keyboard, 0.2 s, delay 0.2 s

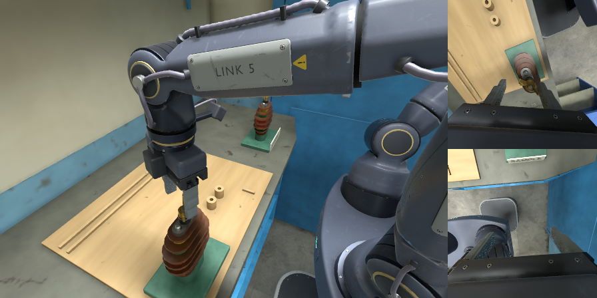R 395 246 723, 0 100 0, 42 0 91, 110. L -72 310 299, 0 100 0, 62 0 -79, 63. Base. Camera 534, 1 56 83, 100 -2 0

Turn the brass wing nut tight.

L> a15 w3 q7
